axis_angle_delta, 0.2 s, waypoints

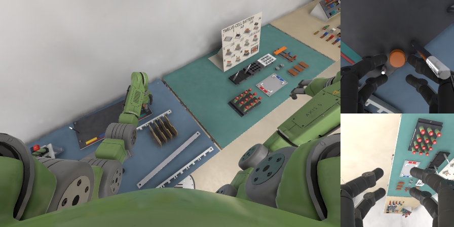R 396 -521 382, 35 -36 -87, 71 71 0, 40, tips 18 -28 147, 18 28 147, -18 28 147, -18 -28 147. L 571 154 37, 2 0 -100, 97 -25 2, 30, tips 18 23 147, 18 -23 147, -18 -23 147, -18 22 146. Base. Head 0 62. Camera 98 -1 816, 47 0 -88, 0 -100 0

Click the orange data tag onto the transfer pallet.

right position: 0.0 0.0 0.0; gripper: 4.0; index: 0.0 0.0 0.0; middle: 0.0 0.0 0.0; ring: 0.0 0.0 0.0
left position: 0.0 0.0 1.1; rotation: 0.10 0.99 -0.05 0.5; gripper: 2.0; thumb: 0.0 -0.5 0.0; index: 0.0 0.5 0.0; middle: 0.0 0.5 0.0; ring: 0.0 -0.5 0.0
base: 0.0 0.0 0.0
head: 0.1 -0.1
